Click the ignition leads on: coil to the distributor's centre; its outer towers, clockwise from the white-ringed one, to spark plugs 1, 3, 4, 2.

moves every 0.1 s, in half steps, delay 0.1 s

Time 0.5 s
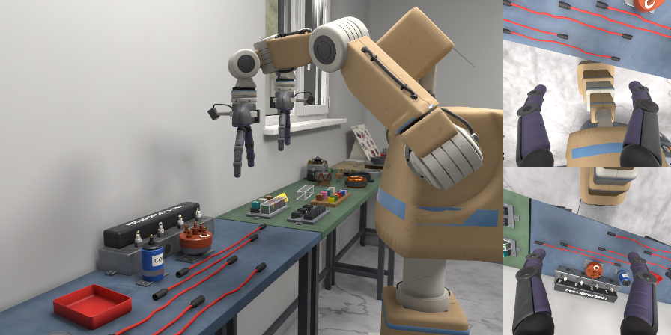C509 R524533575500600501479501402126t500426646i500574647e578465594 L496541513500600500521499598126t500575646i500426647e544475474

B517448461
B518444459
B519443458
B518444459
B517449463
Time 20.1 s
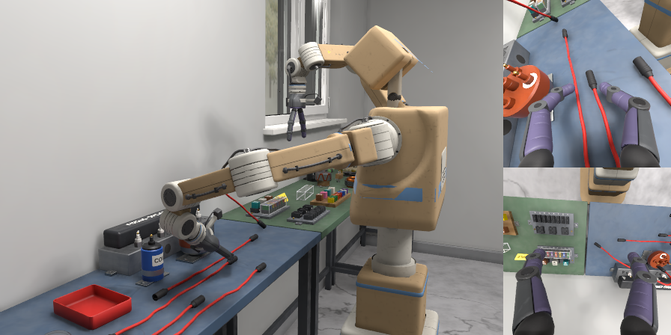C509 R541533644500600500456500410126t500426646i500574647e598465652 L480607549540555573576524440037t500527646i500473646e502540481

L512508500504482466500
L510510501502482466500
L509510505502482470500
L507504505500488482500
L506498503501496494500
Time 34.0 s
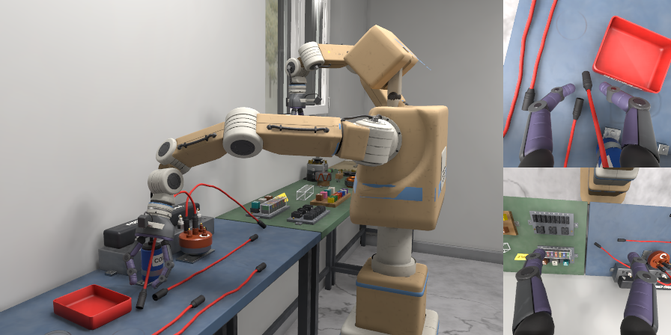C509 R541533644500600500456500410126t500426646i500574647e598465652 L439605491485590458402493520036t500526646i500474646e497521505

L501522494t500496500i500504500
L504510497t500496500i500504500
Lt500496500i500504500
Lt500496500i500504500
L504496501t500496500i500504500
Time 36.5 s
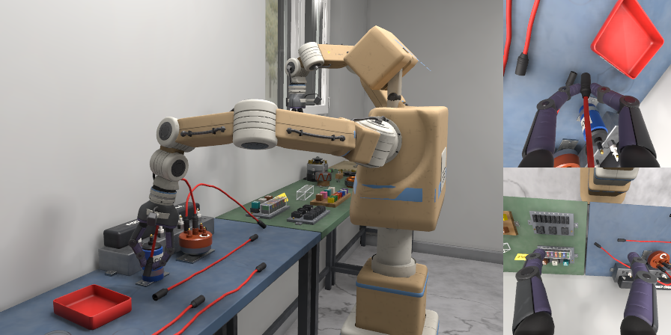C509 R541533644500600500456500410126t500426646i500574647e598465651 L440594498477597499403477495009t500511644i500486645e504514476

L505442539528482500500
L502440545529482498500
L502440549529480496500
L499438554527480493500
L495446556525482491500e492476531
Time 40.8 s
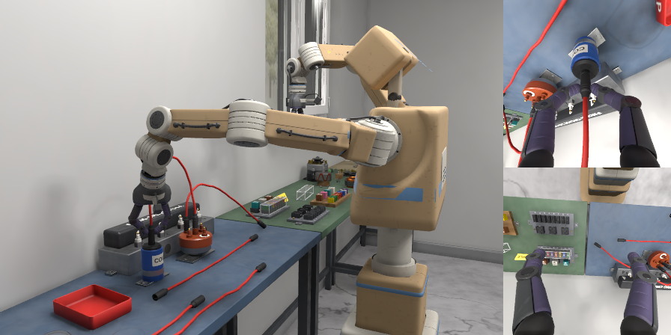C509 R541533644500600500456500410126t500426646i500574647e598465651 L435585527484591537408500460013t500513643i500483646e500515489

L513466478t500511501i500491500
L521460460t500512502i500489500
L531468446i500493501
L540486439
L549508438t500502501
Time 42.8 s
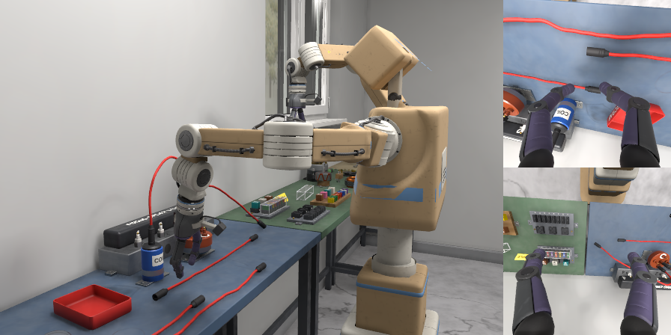C509 R541533644500600500456500410126t500426646i500574647e598465652 L462597494488597523468519407038t500527646i500473647e518522454

L511506491499462494500
L511506491499462494500
L511504493499462492500
L511504495497460492500
L511506495497460492500
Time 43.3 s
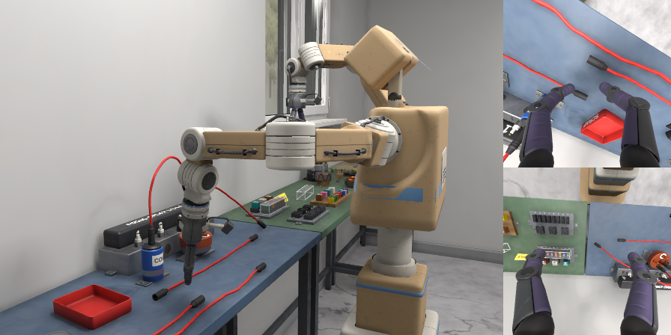C509 R541533644500600500456500410126t500426646i500574647e598465652 L465599492488598517506518402038t500527646i500473647e519522453

L509506495497462494500
L509504495497462494500
L509504495497462492500
L508504497497462492500
L508504497497462494500
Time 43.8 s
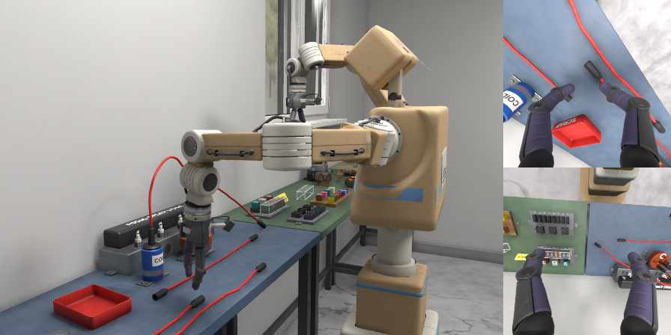C509 R541533644500600500456500410126t500426646i500574647e598465652 L466602490490599510543514411038t500527646i500473647e518523455

L508504497497462494500e490490513
L506504497497462492500e486488516
L506504497497462492500
L506506497495460491500e483490522
L504504499495462491500
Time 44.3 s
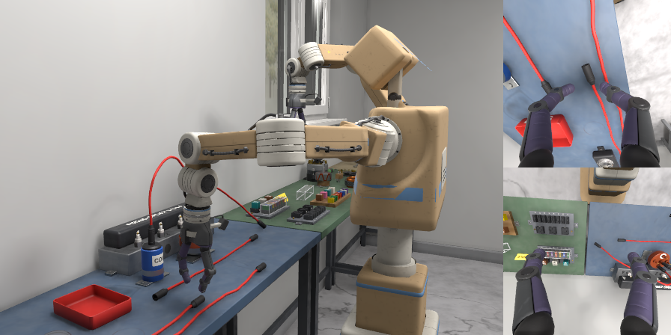C509 R541533644500600500456500410126t500426646i500574647e598465652 L468604489495600504573507432038t500527646i500473647e515521458

L504504499497462494500
L504506499497464494500
L504502499499478496500e490494515
hold
hold
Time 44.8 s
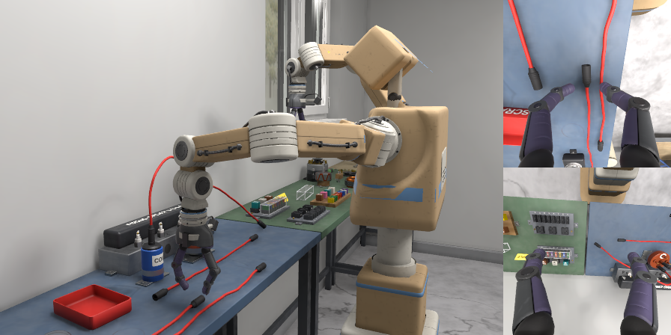C509 R541533644500600500456500410126t500426646i500574647e598465652 L468606488500600501589500455038t500527646i500473647e512520462

hold
hold
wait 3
L499520504t500495500i500505500
L496540503
L498540502t500495500i500505500
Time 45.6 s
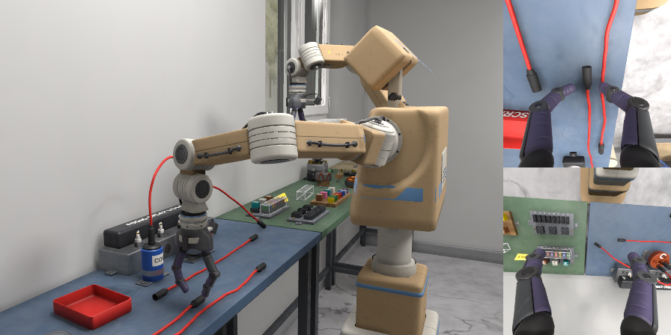C509 R541533644500600500456500410126t500426646i500574647e598465651 L468609488500600501589500455033t500525646i500475647e511520462

L502526502t500496499i500506499
L502510500t500486495i500521493
L502500500t500494499i500508498
Lt500503502i500496502
Lt500506502i500492503
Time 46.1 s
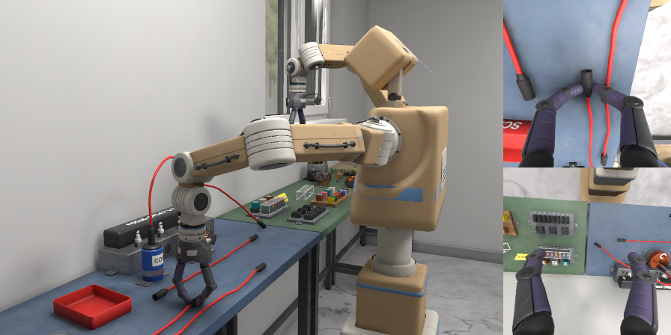C509 R541533644500600500456500410126t500426646i500574647e598465652 L467615488500600501589500455013t500516645i500486644e510523464

Lt500506501i500492502
Lt500503500i500497500
Li500499500
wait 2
Lt500497499i500506498
Lt500491498i500513496
L502498502t500487496i500519493
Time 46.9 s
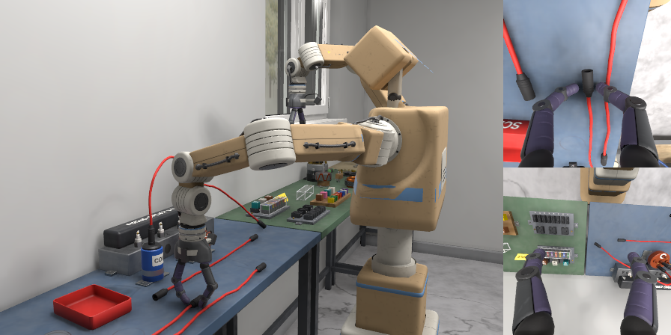C509 R541533644500600500456500410126t500426646i500574647e598465651 L467615488500600501589500455025t500522646i500480646e510523464

Lt500502501i500495502
Lt500506502i500491503
Lt500506502i500490503
Li500495501
L504496501t500500501i500501501
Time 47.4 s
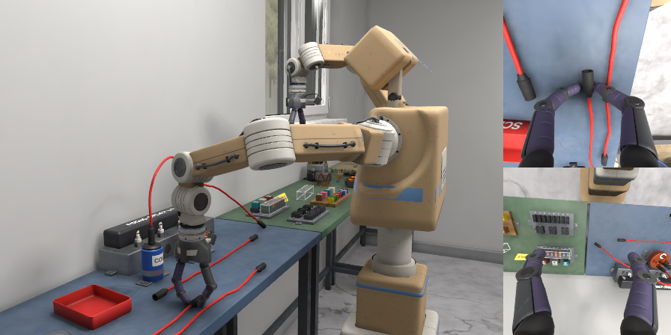C509 R541533644500600500456500410126t500426646i500574647e598465651 L467615489500600501589501455023t500520646i500480647e510523464

Lt500495500i500505500
Li500506500
L504498501498498500500t500494499i500506499
Lt500495500i500506500
Lt500499500i500503500
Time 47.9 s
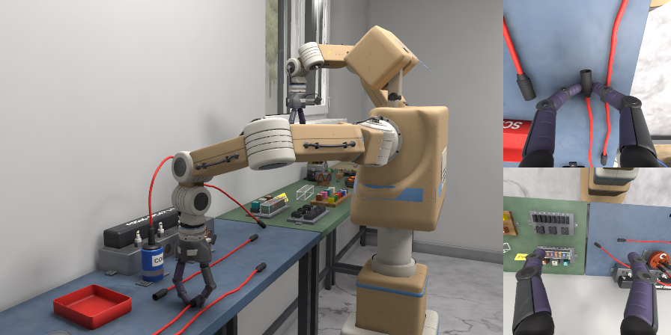C509 R541533644500600500456500410126t500426646i500574647e598465651 L467615489500600500590500455015t500516646i500484647e510523464

Lt500497499i500506498
Lt500493497i500512495
Lt500489495i500517493
Li500515493
L504496501t500489495i500516493
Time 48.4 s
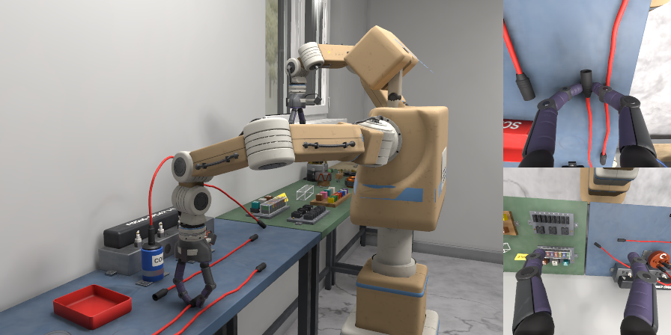C509 R541533644500600500456500410126t500426646i500574647e598465651 L467615489500600500590500456012t500514646i500486646e510523464

hold
hold
L510490515515500494500
L518486531528500488500
L525486542532500484500
L529488552535500482500
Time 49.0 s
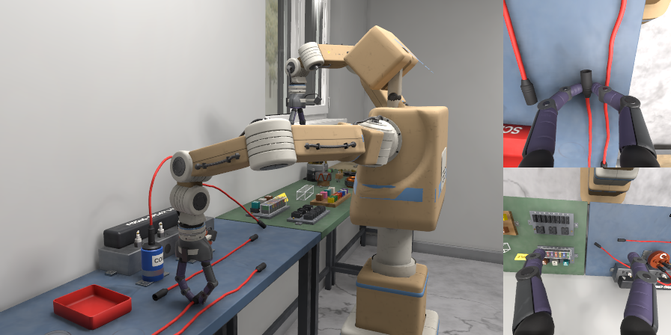C509 R541533644500600500456500410126t500426646i500574647e598465651 L469614492505599510590500456011t500514646i500486646e511523463

L533492559534500484500
L536494561532500484500
L536496563530500484500
L534498563530500486500
L534502563532502486500
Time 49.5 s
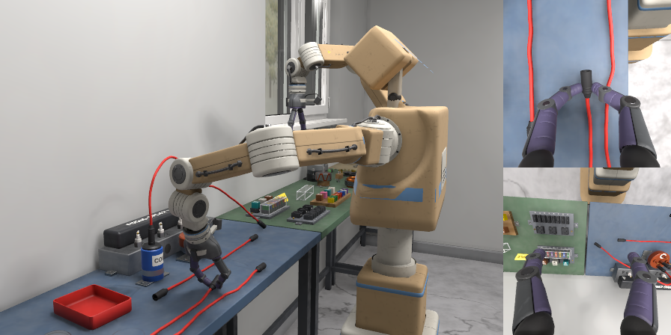C509 R541533644500600500456500410126t500426646i500574647e598465652 L478612509520590539590500456011t500514646i500486646e511527462

L536504561532502484500
L535506559532500484500
L531508555534500484500
L524510544535500482500
L518512529534500484500
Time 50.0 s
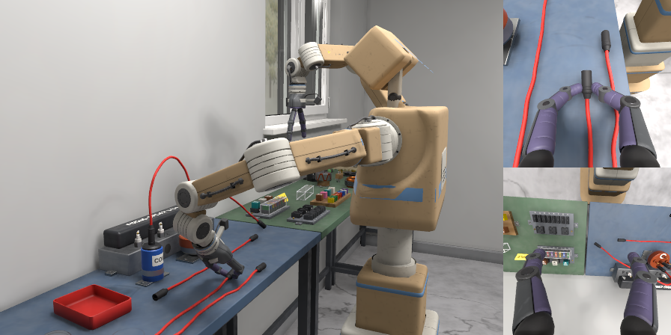C509 R541533644500600500456500410126t500426646i500574647e598465651 L487614526532570563589500455011t500514645i500486646e511534463

L510510513534500484500
L504504503535498482500
L502502500535498482500
L502502500532500486500e497550536
L502502500521500491500
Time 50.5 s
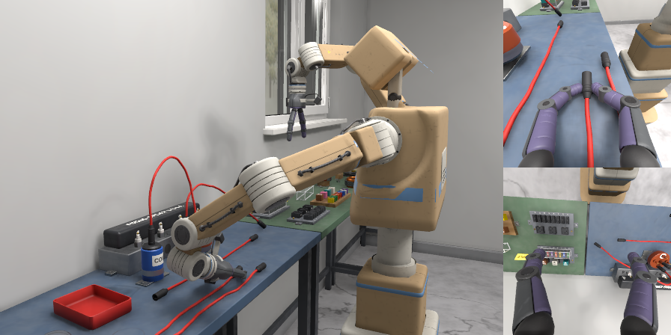C509 R541533644500600500456500410126t500426646i500574647e598465651 L489615530542540582589499455011t500514645i500486646e509545470

hold
L504496501
hold
hold
hold
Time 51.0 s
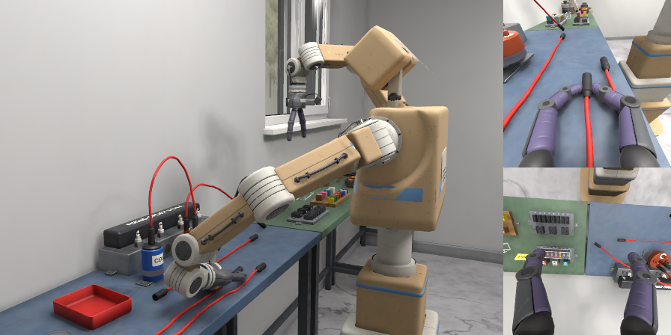C509 R541533644500600500456500410126t500426646i500574647e598465651 L489616530543530585589500455011t500514645i500486646e509550472

hold
hold
hold
hold
hold
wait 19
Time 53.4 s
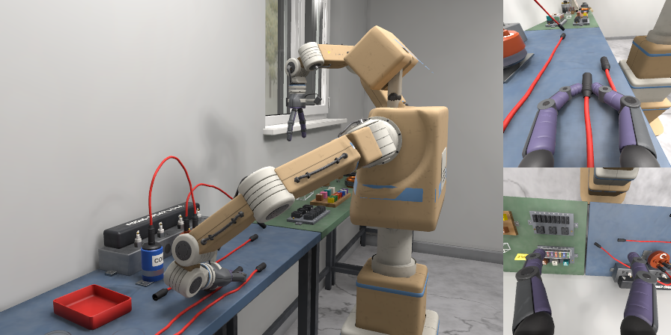C509 R541533644500600500456500410126t500426646i500574647e598465651 L489616530543531585589500455011t500514646i500486646e509549472

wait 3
L503482508495506509500t500485494i500522490
L500468514489512519500t500471484i500540474
L500464516487514524500t500459470i500553451
L499462520486516528500t500458467i500555446
L499462524486518528500
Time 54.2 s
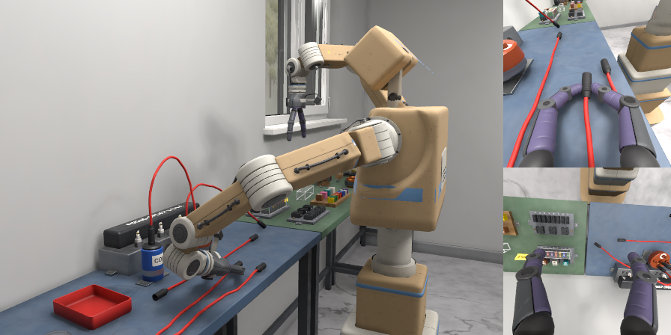C509 R541533644500600500456500410126t500426646i500574647e598465651 L488611532544541580585507449009t500512645i500486646e507541470

L499464526484520528500t500460468
L499464526484520530500t500460469
L497464526486518530500i500556446
L497464526486518528500
L499464526484518528500
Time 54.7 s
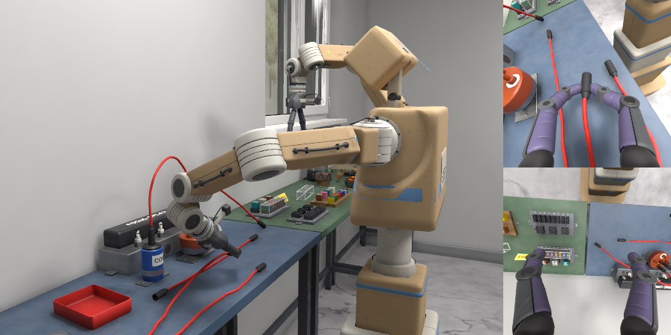C509 R541533644500600500456500410126t500426646i500574647e598465651 L487603538542563565571522433009t500511644i500486646e506528471

L498466528484518530500
L496466528486518530500
L496466528486518528500
L496468528486516528500
L496470530486516530500
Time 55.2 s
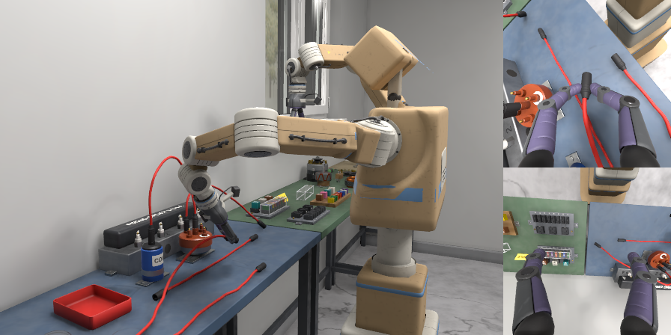C509 R541533644500600500456500410126t500426646i500574647e598465651 L485595545531582548551528419009t500511644i500486646e504517475

L496470530486518530500e493460537
L496470528486518528500e494458542
L496472528486518530500e496460542
L494474527486518530500
L494474527486518528500
